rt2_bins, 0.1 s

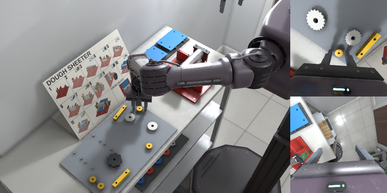R 445 -376 217, 0 0 -100, -33 -94 0, 110. L 478 298 28, 0 0 -100, 83 56 0, 42. Base. Camera -117 969 1206, 41 -48 -77, -77 -64 0

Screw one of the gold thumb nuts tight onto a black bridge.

0 128 128 128 128 128 128 0 128 129 128 127 127 128 250 128 128 128
